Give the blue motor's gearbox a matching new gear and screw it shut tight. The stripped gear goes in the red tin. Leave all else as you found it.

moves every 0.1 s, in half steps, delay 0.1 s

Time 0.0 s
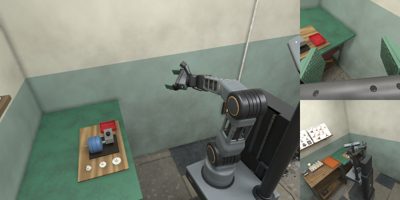C535 R521631490417516553544460580094e577601383

hold
B500500498
B499500493
B499500486
B498500478
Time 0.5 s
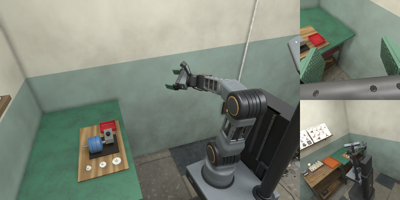C535 R523631492418516555545460580094e577601383

R500500500 B498500471
B497500464
R501500501 B496500459
B495500453
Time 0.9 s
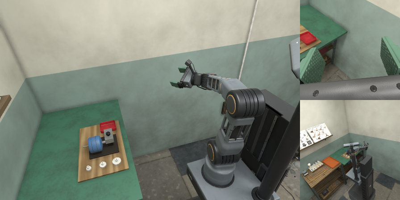C535 R533631498424516563553460575094e576601385

B495500447
B495500441
R500500500 B495500436
B494500432
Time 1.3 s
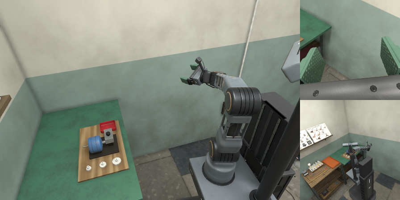C535 R549631506434516573563460566094e575601387

B494501427
B493501423
R500500500 B493501420
B493501419
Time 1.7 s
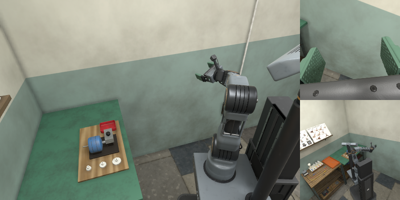C535 R578631513453516587578460549094e575601392

B493501416
R500500500 B492501414
B492501413
B492501413
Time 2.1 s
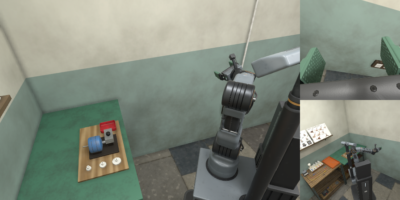C535 R606631513474516595586460531094e575601396

B492501414
B493501415
B493501415
B493501418
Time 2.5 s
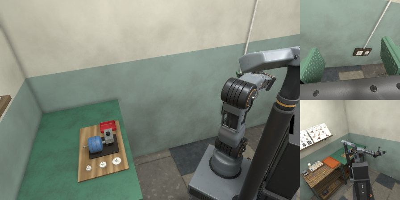C535 R639631505502516599592460505094e577601401

B493501420
B493501425
B494501428
B494501431
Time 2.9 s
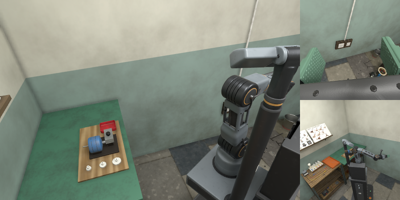C535 R661631493522516596591460486094e579601404

B495501436
B495501441
B495501447
R499500501 B496501453
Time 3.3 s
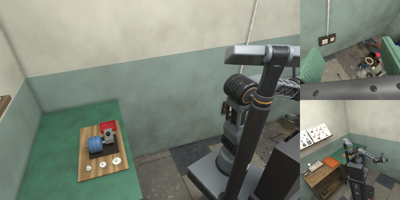C535 R681631477541516590586460468094e582601407

B497501459
B497500465
B497500471
B498500478
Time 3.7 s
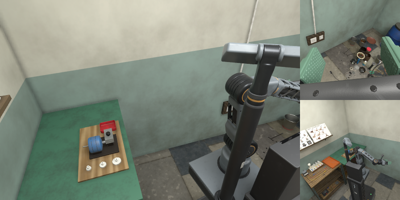C535 R689631467550516585582460459094e584601408

R499500501 B499500484
B500500492
B502500497
B508500500
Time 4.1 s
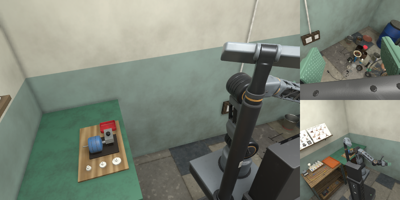C535 R691631464553516583581460456094e584601408

B517500500
B527500499
B536500497
B544500496
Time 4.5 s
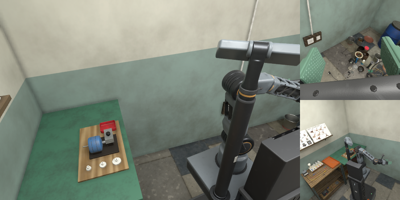C535 R688631472552516584581460457094e582601414

B551500496
B557500496
B563500496
B567500496
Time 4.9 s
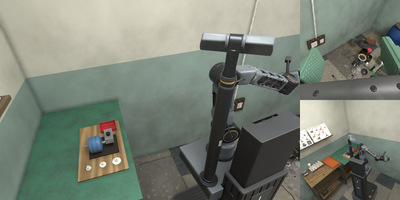C535 R678631496553516583581460456094e571601440

B569499497
B570499497
B572499498
B570500499
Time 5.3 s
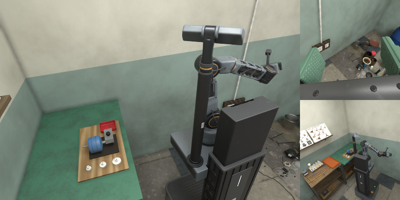C535 R669631520554516583580460456094e563601460

B568500499
B564500499
B560500499
B554500499
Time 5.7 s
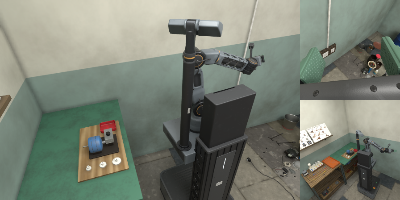C535 R657632549554516583580460456094e549601493

B547500499
B539500499
B531500499
B522500499
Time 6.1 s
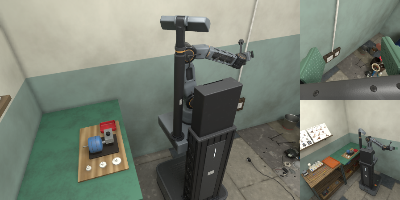C535 R651632565554516583580460455094e543601509

B513500500
B505500502
B502500510
B503500522
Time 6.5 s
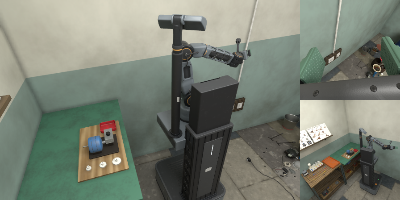C535 R649631568554516583580460455094e542601513

R497500503 B505500535
B507500545
B510500554
B512500562
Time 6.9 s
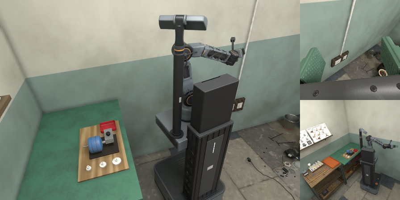C535 R639631581543516589585460466094e539601513

R499500504 B512500569
B513501575
B514501578
B515501579
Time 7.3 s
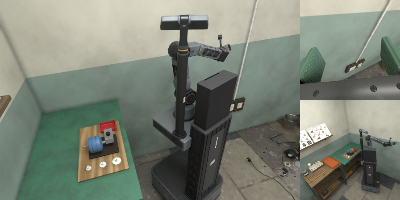C535 R617631601523516596590460485094e534601512

B515501579
B514501578
B513501574
B512501568
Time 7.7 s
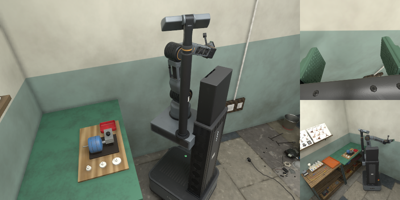C535 R590631616501516599591460506094e530601511

B511501561
B510500551
R501500499 B508500541
B506500531
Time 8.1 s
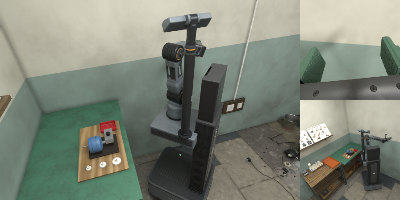C535 R569631623485516598589460520094e526601510

B503500521
R503500500
hold
hold
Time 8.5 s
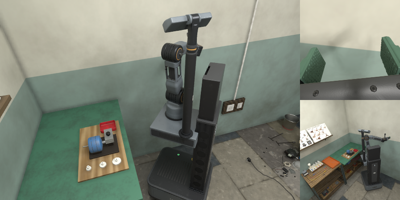C535 R565632624481516597589460524094e526601509

hold
hold
R480504503499494501460
R456508508494486503460
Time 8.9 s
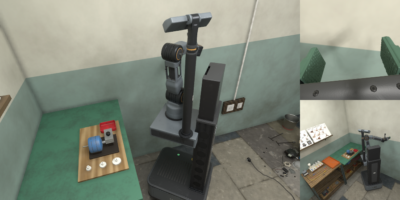C535 R564632624480516597588460525094e526601509

R427512511490478505460
R404516511487472507500
R391518507486468506460
R387520500485466505466
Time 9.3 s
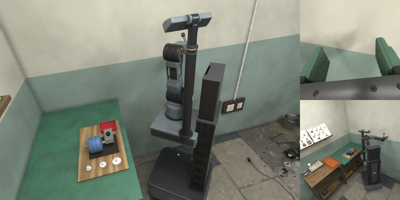C535 R545635626461523589583467544069e528601508

R387520495483464506500
R387520489482464505500
R386520483480466503500
R389522478480466501500
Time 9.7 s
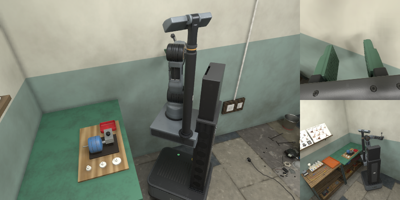C535 R524639625442531576572475565044e531601508

R392522472480466501500
R392522466479466499500
R394522458480466498500
R398522453480466495500
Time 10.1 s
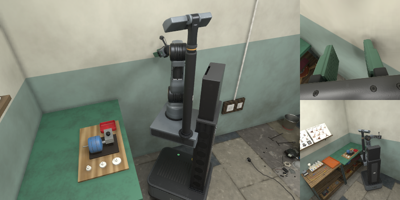C535 R498644617425542552551487585044e535600510

R399524449479466494500
R402524446480468492500
R406524439481468491500
R410522435480468489500
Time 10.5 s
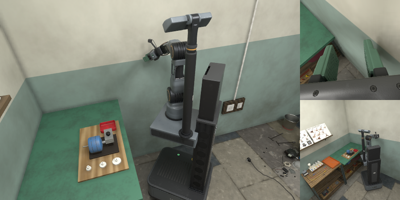C535 R477649606419552526530498595044e537600513

R413524429480468486500
R416524426481468485500
R421524423483468484500
R424524420485470481500
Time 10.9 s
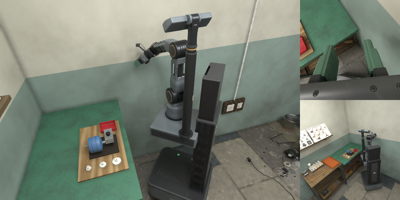C535 R459654590422563500508510599044e537599518

R430526417488470481500
R434526413488470481500
R437526410489472479500
R439526410492472476500
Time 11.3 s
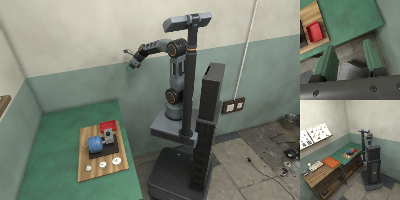C535 R445660572435573479489518598044e533599523

R444526408495472476500
R448526407496474475500
R453526404498476476500
R455526402502476477500
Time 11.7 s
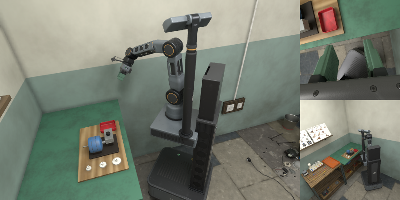C535 R434665553455583467475523594044e526600527

R459526401505476477500
R463526402506476479500
R467528400508478480500
R469528402509480481500
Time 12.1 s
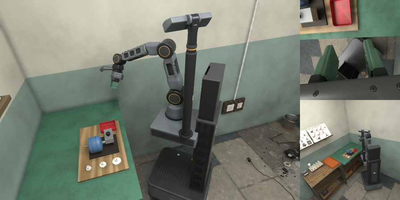C535 R426670534472590465464524590044e519601527

R473528400511480483500
R477528399512482484500
R480528399515482487500
R484528400517482488500
